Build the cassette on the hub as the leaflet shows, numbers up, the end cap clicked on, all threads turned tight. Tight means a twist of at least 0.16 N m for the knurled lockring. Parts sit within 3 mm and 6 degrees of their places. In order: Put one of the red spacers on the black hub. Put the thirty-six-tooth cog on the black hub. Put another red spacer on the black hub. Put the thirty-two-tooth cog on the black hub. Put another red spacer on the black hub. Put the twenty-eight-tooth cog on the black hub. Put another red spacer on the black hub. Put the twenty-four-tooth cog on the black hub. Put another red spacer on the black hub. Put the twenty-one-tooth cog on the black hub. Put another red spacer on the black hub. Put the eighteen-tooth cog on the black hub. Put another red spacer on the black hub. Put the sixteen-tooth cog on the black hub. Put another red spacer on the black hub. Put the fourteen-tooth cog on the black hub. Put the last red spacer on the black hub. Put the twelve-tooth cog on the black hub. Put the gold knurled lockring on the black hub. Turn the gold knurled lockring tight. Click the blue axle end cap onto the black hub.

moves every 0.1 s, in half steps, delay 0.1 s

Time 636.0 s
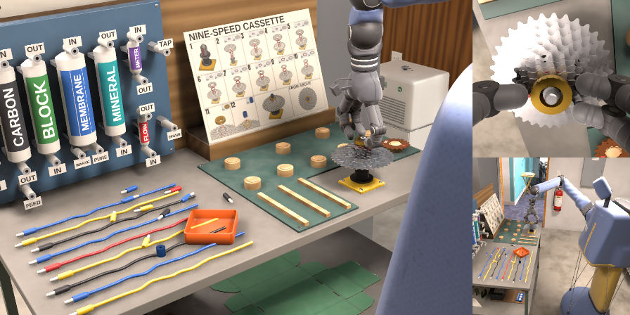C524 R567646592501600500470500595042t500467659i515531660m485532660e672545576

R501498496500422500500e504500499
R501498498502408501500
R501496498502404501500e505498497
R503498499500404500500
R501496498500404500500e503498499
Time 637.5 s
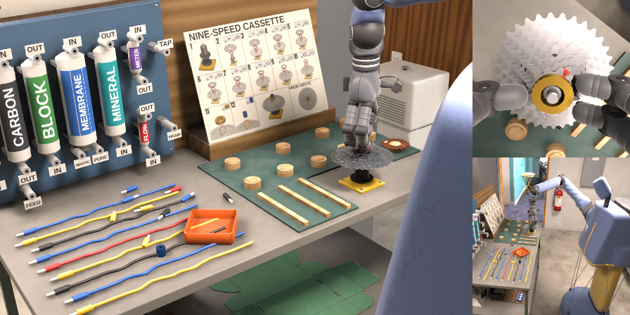C524 R568646593500600500463500407042t500467659i515532660m485532660e672542575

R499496497499404502500e501498498
R498496499499404502500
R499496497502406501500
R499498497502404501500e501496498
R499498497500404500500
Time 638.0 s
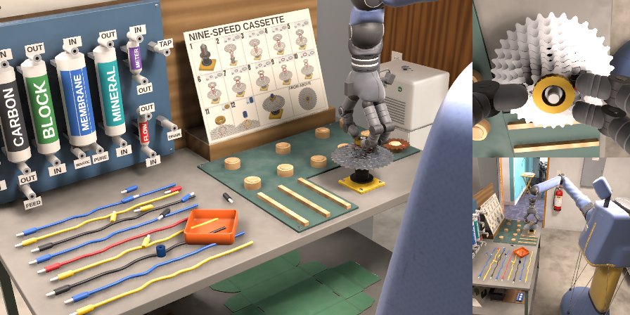C524 R567646593500600500548500412042t500467659i515532660m485532660e672541575

R499496497500402500500
R499496496500402500500e503498499
R499496496499400502500
R499496496499400502500e501496498
R499498497500400500500
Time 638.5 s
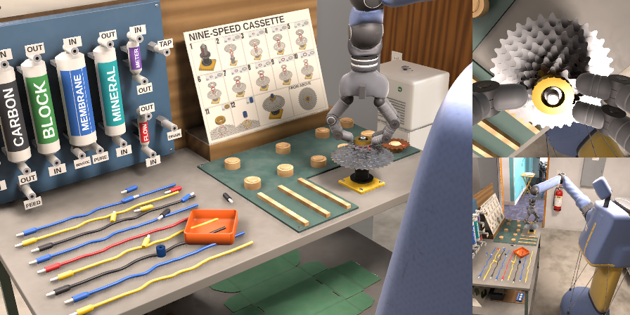C524 R567646593500600500599500483042t500467659i515532660m485532660e671539575

R499496497502400501500e499492497
R499498496500400500500
R502496494500400500500
R499496496499414502500e501500498
R501496496499450502500
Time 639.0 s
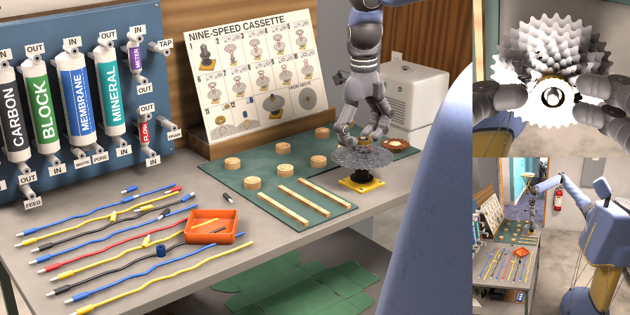C524 R567646592500600500573500568042t500467659i515532660m485532660e670537574

R499496497
R499498497500498500500
hold
hold
R501496496t500506500i500495500m500495500
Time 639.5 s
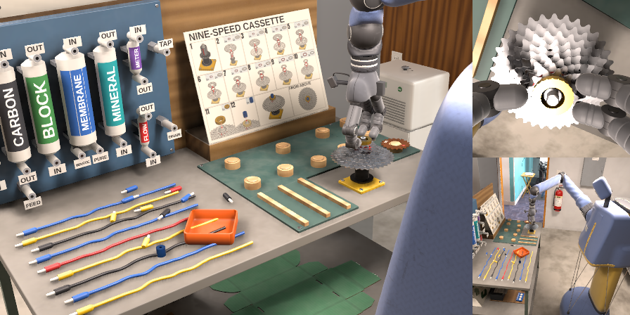C524 R567646592500600500556500583042t500467659i515531660m485532660e670536574

Rt500507500
Ri500495500m500495500
Rt500500499i500495500m500495500
Rt500503498i500496498m500496498
Rt500509495i500492496m500491496
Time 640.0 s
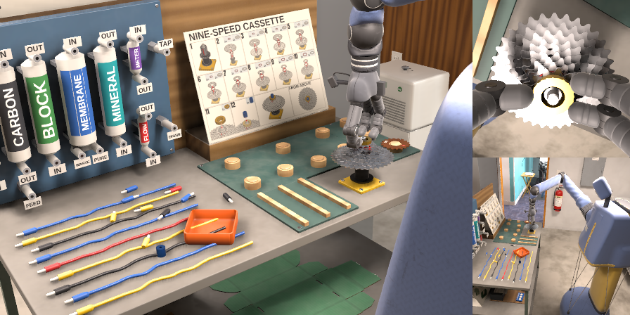C524 R567646592500600500556500583032t500472658i515526660m485527661e670536574

Rt500514493i500489494m500488494
Ri500491496m500489495
R499496497500502500500t500514494i500489496m500488495
R501496498500516500500t500513495i500490496m500489496
R501496498503534499500t500511495i500491496
R501496498503562499500t500510496i500492497m500490497
R500496500501584498500t500509496i500493497m500491497e501508503
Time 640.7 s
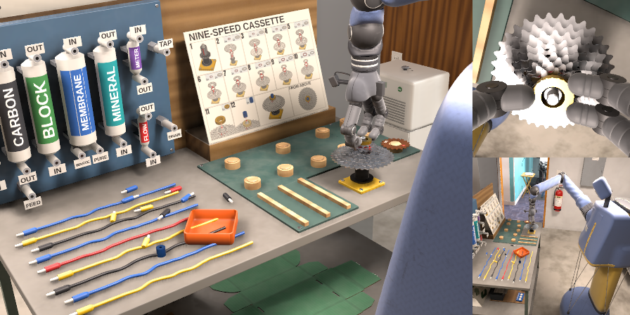C524 R567646592500600499565500576029t500473658i515524660m485526660e671537574

R500496500501596498500t500508497i500494497m500492497
R501496498503596499500t500507497i500495498m500493497e499506502
R501496498503598499500
R501496498501598498500t500506498e503510503
R501496498501598498500i500495498
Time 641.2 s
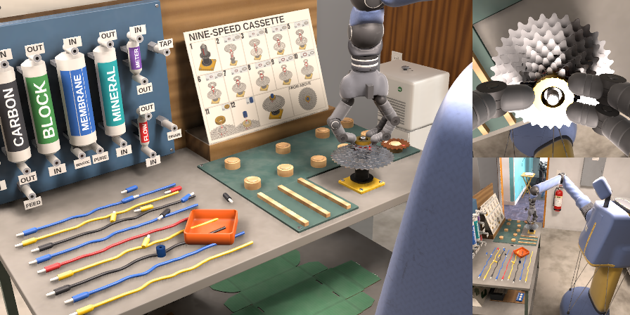C524 R567646593500600500600500502029t500473658i515524660m485526660e671539575

R501496498501598498500m500494498e506508502
R501496496501598498500i500496498
R499496496501598498500e504504501
R499496496500598500500
R499496496500596500500m500494497e504510501
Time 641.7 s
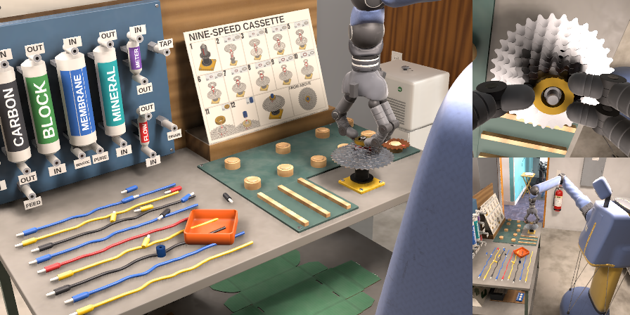C524 R568646593500600500563500423030t500473658i515525660m485526660e672540575

R499496496501598498500t500505498
R499496496501598498500e499506502
R499496496500598500500
R499496496500598500500e502506501
R499496496498598499500
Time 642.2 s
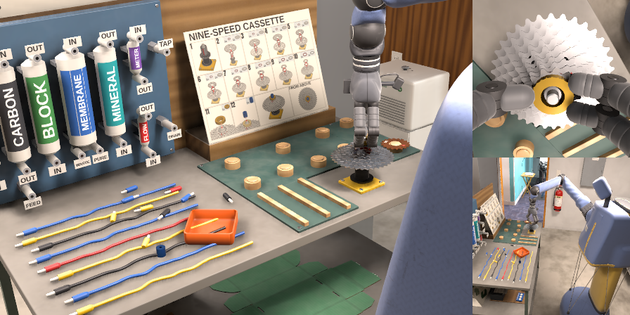C524 R568646593499600501479500402030t500473658i515525660m485526660e673543575

R497496495498596499500t500506498i500495498
R497496497500598500500m500493497e501510503
R497496497500598500500
R497496497500598500500e502504501
R497496497500598500500
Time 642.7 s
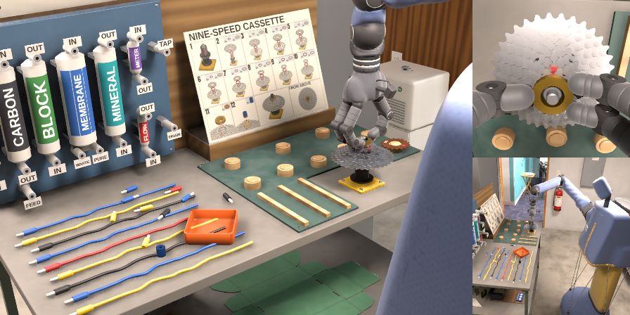C524 R568646592500600501411500455030t500473658i515524660m485526660e673544576

R497496497500594500500
R499496497500578500500e504510501
R499496497500558500500
R499496497499548502500
R499496497499546502500e509508499
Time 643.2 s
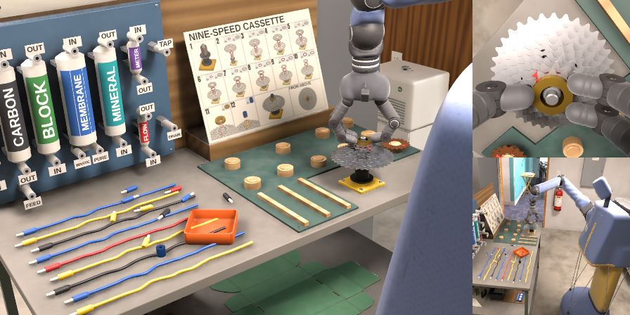C524 R568646592501600500404501529029t500473658i515524660m485525660e672544576

R499496497500548500500
R499496497500548500500
R498496499500548500500
R498496499502546501500i500497498m500494498e504504499
R499496497502536501500t500505499
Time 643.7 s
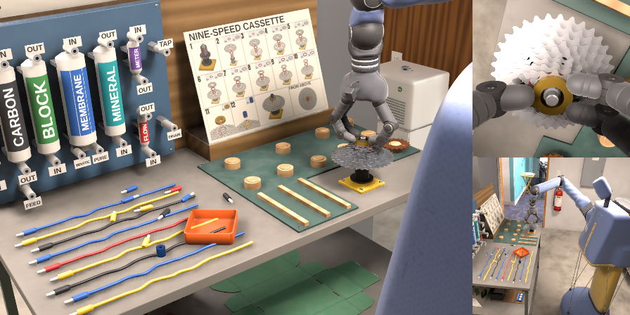C524 R567646592501600500425501566029t500473658i515523660m485525660e672545576

R501496498500496500500
R501498498m500494497
hold
hold
hold
R501498498500508500500
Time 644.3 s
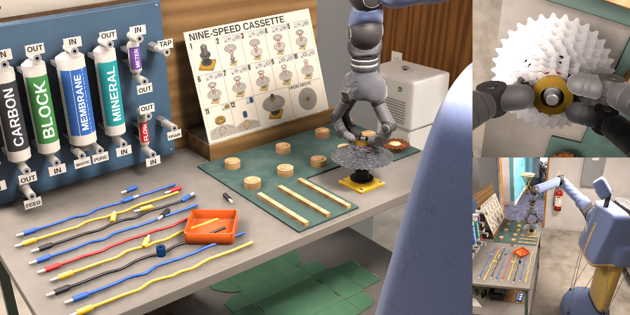C524 R567646592501600499429501571029t500473658i515524660m485525660e671544576

R501498498500516500500
R501498498502512501500
hold
hold
R501496498500510500500
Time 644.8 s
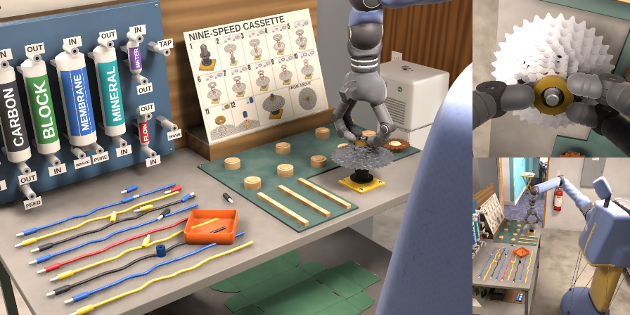C524 R567646592501600500435501576029t500473658i515523660m485526660e671545577

R501496498500518500500
R501498498502514501500
hold
hold
R501496498501504503500t500504499i500498498m500495498
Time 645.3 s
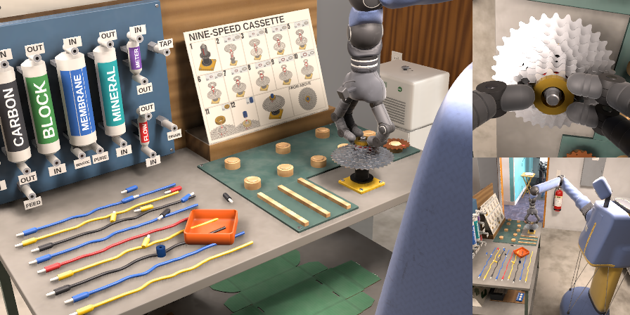C524 R567646592501600500440501580029t500473658i515523660m485526660e671545577

Rt500501500i500499500m500498500
R501492498t500499500i500501500m500501500
R501484498t500498500i500502500m500502500
R501468498t500496500i500504499m500503500e508494494
R501454498t500495500i500505499m500504500e508480490
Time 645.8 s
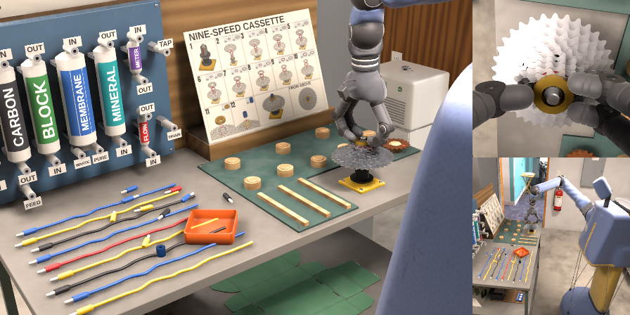C524 R567646592500600500441501581031t500472658i515525662m485527661e672545576

R499466496502500501500t500495501i500507500m500505500e503482492
Re503494497
Rt500498500
Rt500499500
R501498498
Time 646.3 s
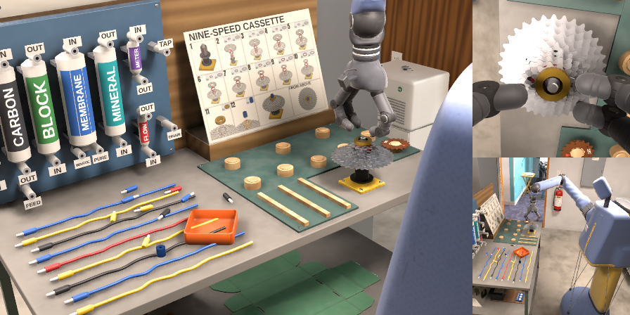C524 R567640592500600501441499581043t500466659i515532661m485532660e673541575

hold
R497490495t500507500i500494500m500495500
R492480491
R476474484500496500500m500495500e483478501
R454476472500488500500t500503500i500495500m500495500e463462505
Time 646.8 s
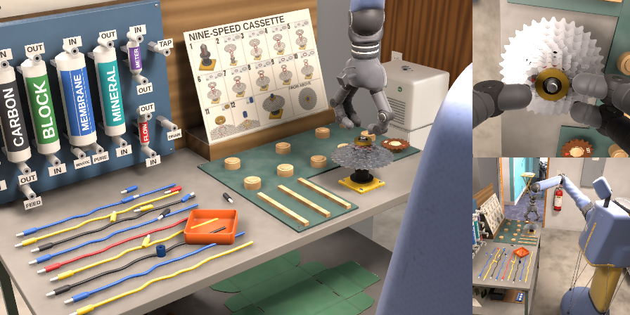C524 R566638591500600500441500581034t500472659i515527661m485529660e672541575

R433478459500478500500t500502500m500495500
R418482450500468500500
R409484445500462500500t500498500m500499500e416454512
R406484441497458501500t500501499i500496499m500497499e411452508
R404484441497456501500t500502500i500499500m500499500e407458507
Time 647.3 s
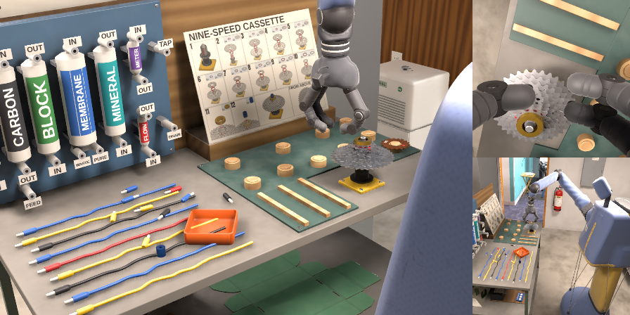C524 R546633580501600501422500563028t500473659i515524661m485524660e654528577

R402486440499454502500t500503499i500498499m500497499e406462505
R402490440499450502500t500502500i500501500m500501500e405466502
R402492440499448504500m500501500e401472499
R401494442497448503500m500501500e402474497
R401496442497448501500e399478494
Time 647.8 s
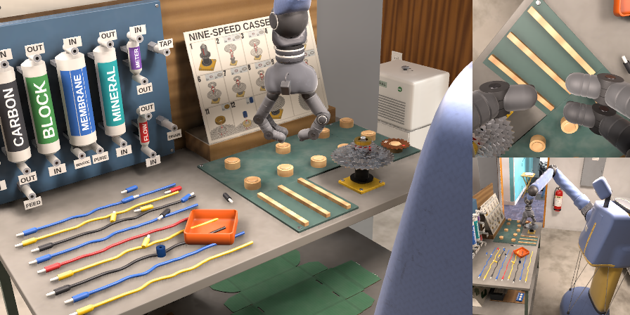C524 R521631565501600500403500524025t500476658i515522660m485523660e626515577

R401498442499446502500e398482491
R402502440499446502500e399486488
R404504441499446502500e400488484
R404508441499446502500e399492481
R403510443499446504500e397496479
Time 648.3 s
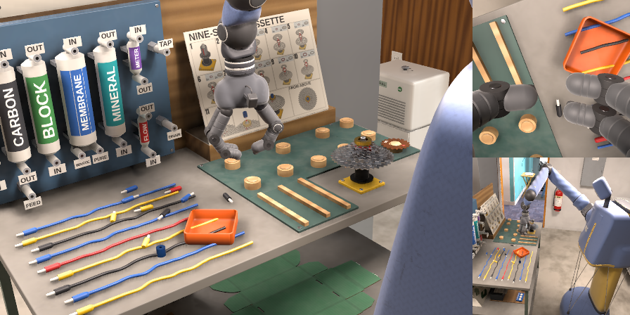C524 R495632550501600500403501475025t500476658i515523660m485523660e597509573

R403516443499448502500e396500476
R405524443499450502500e397506474
R407528442499450502500e398512471
R411536445499452504500e402518472
R414548448499454504500e402526472
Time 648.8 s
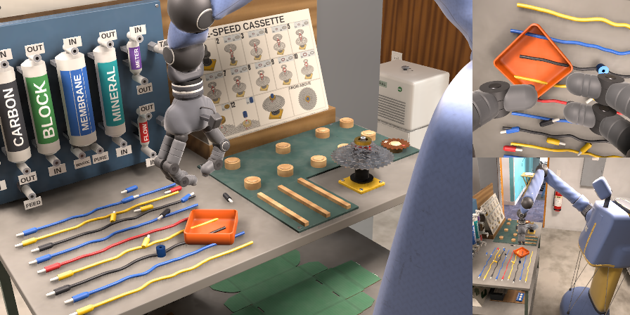C524 R469639535501600500425501434025t500476658i515523660m485523660e568508565

R423560453499458502500
R437570460501462503500
R456570473501468503500
R476564484499474502500e457540496
R488552492499482504500e474532502
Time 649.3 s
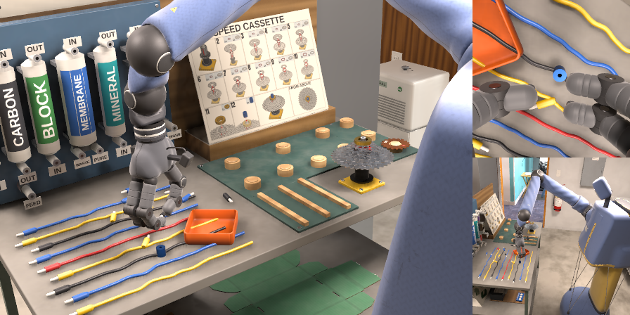C524 R452656526501600500453501412025t500476658i515523660m485523660e544516558

R496538494
R499520497501496503500
R501508498
hold
hold
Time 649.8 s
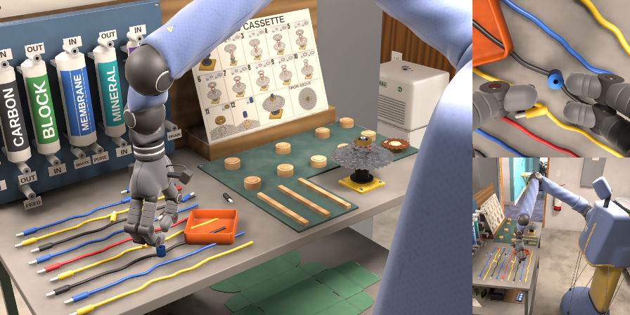C524 R451663525500600500459500409025t500476658i515523660m485523660e540521558

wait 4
R503498497
hold
R501498498
hold
R499500497
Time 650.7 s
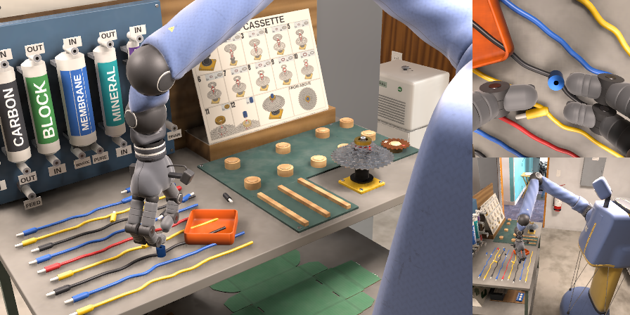C524 R451663525500600500459500409025t500476658i515523660m485523660e540521558

R500508494
R501518492
R502530494
R501534496
R501528496
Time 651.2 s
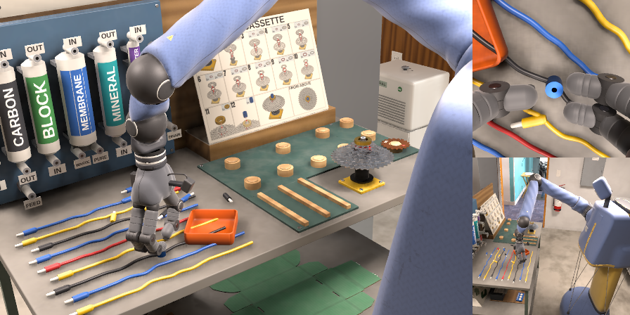C524 R452668525500600500459500409025t500476658i515523660m485523660e539524559

R499518496e491514501
hold
hold
hold
R501498498
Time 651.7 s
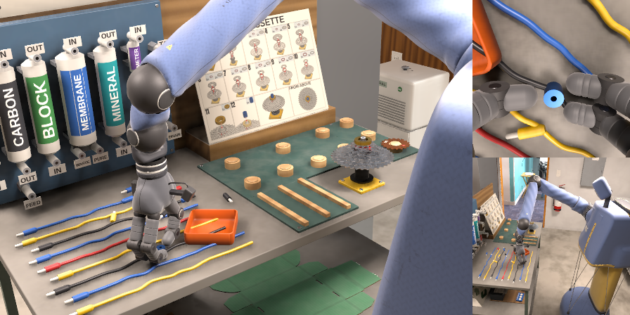C524 R452672524500600500459500409025t500476658i515523660m485523660e537526559

Rt500504500i500496500m500496500
Rt500505500i500495500m500495500
Ri500495500
Rt500503500i500495500m500495500
Rt500503500i500495500m500495500
Ri500495500m500495500
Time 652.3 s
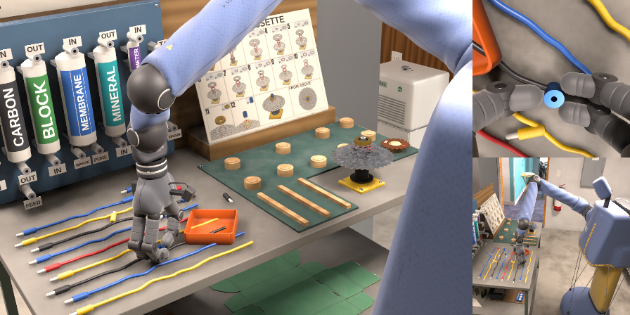C524 R452672524500600500459500409014t500481658i515517660m485517660e537526559

Rt500503500i500495500m500495500
Rt500499500i500495500m500500501
Ri500495500m500501500
Rt500502499i500499499m500498499
Rt500506497i500498498m500495497
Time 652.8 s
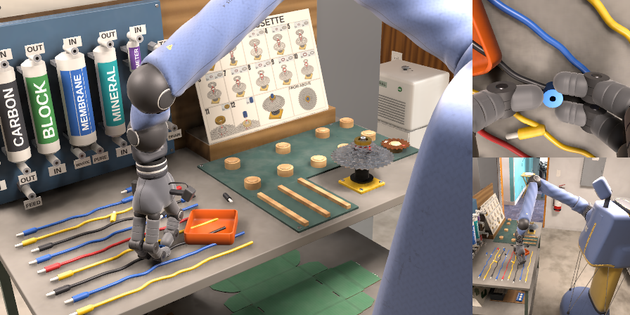C524 R452672524500600500459500409009t500481659i515510661m485515661e537526559

hold
Rt500506497i500497498m500495498
Rm500495498
Rt500506498i500495498m500494498
hold
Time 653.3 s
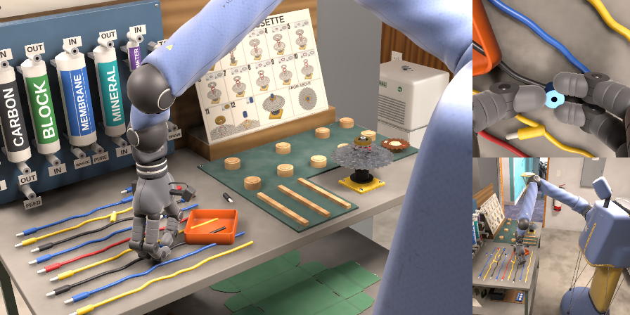C524 R452672524500600500459500409006t500484657i515511660m485513660e537526559

Rt500506497m500493497
Rt500507497i500495498
hold
R501496498i500494497m500492497
R501484498
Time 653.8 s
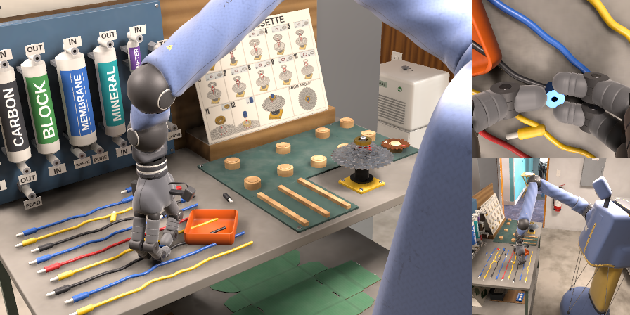C524 R452672524500600500459500409005t500485658i515510660m485513660e537526559

R501468498m500492496
R504448499t500508496
R511434504i500494497e527462496
R525420513e541450497
R539416521m500492495e559450505
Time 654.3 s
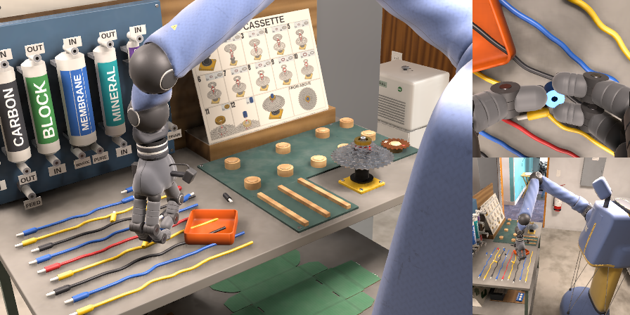C524 R453660525499600500459500409004t500485658i515510660m485513661e542520559

R557420531i500493496m500491495e575454514
R569428540e584460519
R576442544e589468523
R582452546e591474524
R587460550e599498539
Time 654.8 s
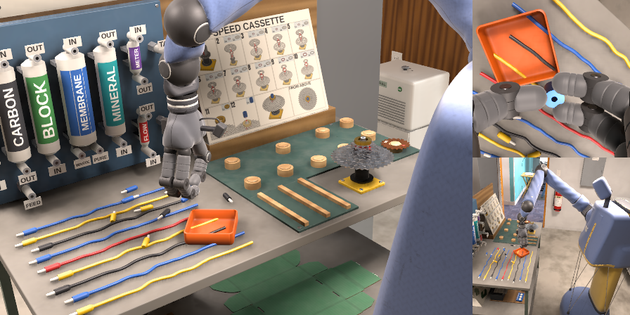C524 R470642535499600500459499409004t500485658i515510659m485513660e563507562

R587466550e602520548
R592474553
R592476552
R591478549e602530536
R592484552e604540536
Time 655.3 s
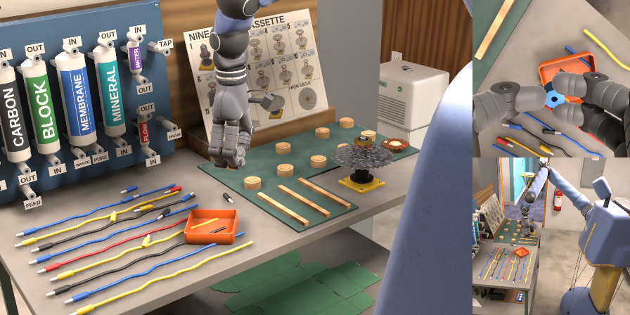C524 R494635549499600500459499409004t500485658i515510659m485513660e591508572

R594490554e603530526
R592492553e599518514
R592492552e598520509
R593496552e599524505
R593496552e598528503
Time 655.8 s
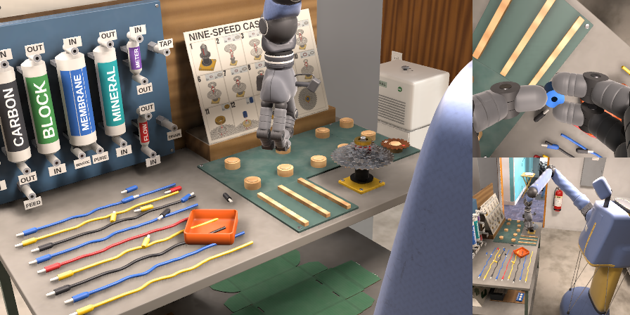C524 R519633564499600500459499409004t500485658i515510659m485513660e620515578

R594500554e599532501
R594502554e597536498
R593502552e594540495
R593504552e590544494
R593506552e589546491
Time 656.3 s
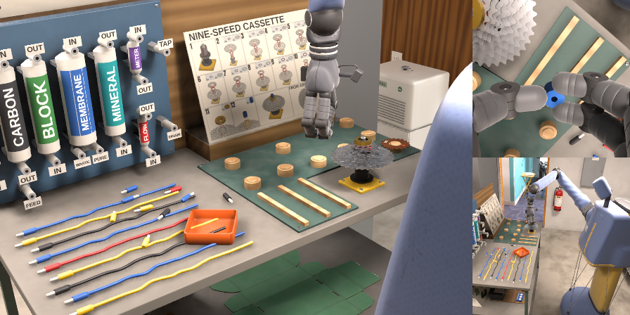C524 R544634578499600499459499409004t500485658i515510659m485513660e648524577

R587508550e581548491
R580510545e573548490
R565510538e558542492
R553510530e544536494
R532510519
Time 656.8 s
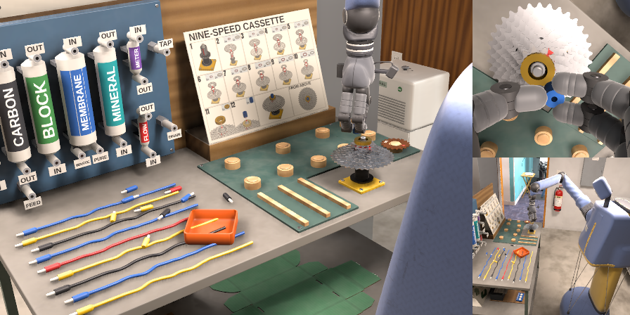C524 R564637591499600499459499409004t500485658i515510659m485513660e669536574

R518512508
Ri500494497m500491494
R503500499
hold
hold
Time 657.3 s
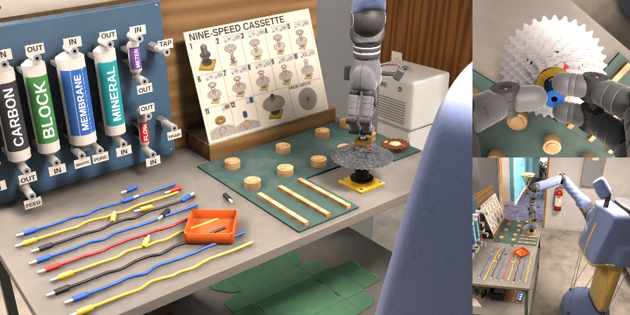C524 R568639593500600500459500409004t500485658i515510659m485512660e673539574

R499498497
R499502497496500507500
R499504497490500511500
R501506498492500510500
R499506497
R497506497
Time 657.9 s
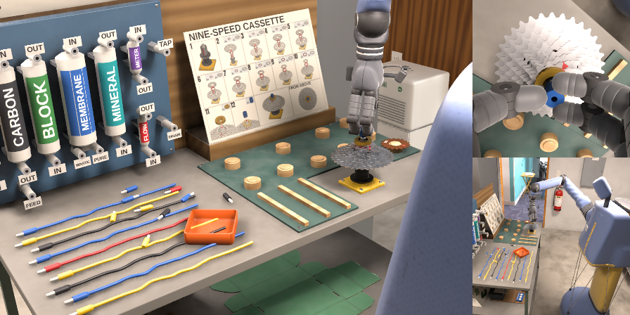C524 R568641593494600495459493409004t500485658i515510659m485512660e677544574

R499504496
R501506498
R501508498
R499508497
R499506497
